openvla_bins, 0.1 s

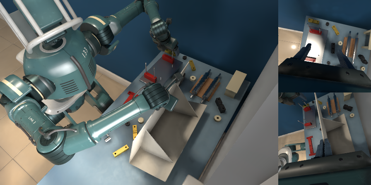R 95 18 800, 24 3 97, 83 50 -22, 3. L 154 -217 1081, 33 25 91, 78 46 -42, 86. Base. Camera 950, -7 -60 -80

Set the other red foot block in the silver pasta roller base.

128 128 128 128 128 128 30 128 128 128 128 128 128 200 128 128 128
